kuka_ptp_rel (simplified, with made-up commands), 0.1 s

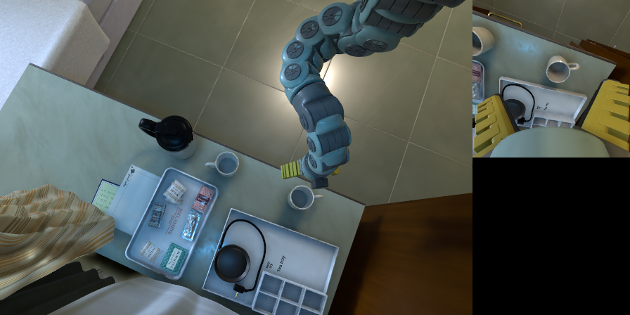R joints 40 -2 29 34 62 -35 16, 416 -141 253, 2 0 -100, 30 96 0, 87. Torso joints 836. Camera 468 -370 1074, -19 8 -98, 37 93 0

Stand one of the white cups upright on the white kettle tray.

PTP_REL {A1 -1.53, A2 0.08, A3 0.09, A4 -0.59, A5 -0.17, A6 0.23, A7 3.39}
